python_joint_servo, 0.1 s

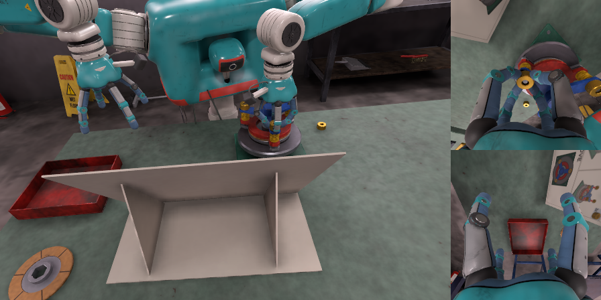R joints 106 97 -86 130 115 -89 116, 325 -339 225, -1 0 -100, 47 -88 -1, 126, tips 0 -73 123, 72 0 123, 0 72 123, -72 0 123. L joints 102 29 -82 93 -77 83 -31, 414 12 143, -1 1 -100, -41 -91 -1, 20, tips 0 18 122, 19 0 122, 0 -16 122, -15 0 122. Torso joints 404. Base. Camera 854 -246 490, -74 21 -64, 34 94 -9
right.servo_j([1.847, 1.685, -1.493, 2.263, 2.000, -1.547, 2.016])
right.gripper.move(0.126)
right.move_thumb(0.000, -0.073, 0.123)
right.move_index(0.072, 0.000, 0.123)
right.move_middle(0.000, 0.072, 0.123)
right.move_ring(-0.072, 0.000, 0.123)
left.servo_j([1.780, 0.509, -1.428, 1.625, -1.347, 1.455, -0.536])
left.gripper.move(0.020)
left.move_thumb(0.000, 0.018, 0.122)
left.move_index(0.019, 0.000, 0.122)
left.move_middle(0.000, -0.016, 0.122)
left.move_ring(-0.015, 0.000, 0.122)
torso.move(0.404)
base.move(0.000, 0.000, 0.000)

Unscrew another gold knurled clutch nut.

right.servo_j([1.845, 1.684, -1.494, 2.260, 1.999, -1.547, 2.014])
left.servo_j([1.803, 0.507, -1.456, 1.607, -1.326, 1.431, -0.058])
left.gripper.move(0.005)
left.move_thumb(0.000, -0.010, 0.103)
left.move_index(-0.019, 0.000, 0.092)
left.move_middle(0.000, 0.021, 0.091)
left.move_ring(0.021, 0.000, 0.092)
